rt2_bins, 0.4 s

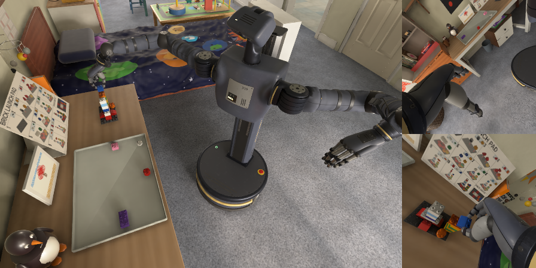R 380 -743 151, 0 0 -100, 85 -52 0, 15, tips 15 26 124, 15 65 125, 7 45 62, -10 43 56, -22 42 51. L 222 470 285, 0 0 -100, -71 70 0, 96, tips 15 12 123, 21 -106 124, 4 -106 125, -13 -107 122, -28 -104 102. Base. Camera 889 329 902, -55 -38 -74, -59 81 2

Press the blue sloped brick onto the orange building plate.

0 130 128 116 130 127 128 254 128 128 128 128 128 128 128 128 128 128 128 128 128 128 128 128 128 128 128 128 128 0 128 128 128 128 128 128 128 128 128 128 128 128 128 128 128 128 128 128
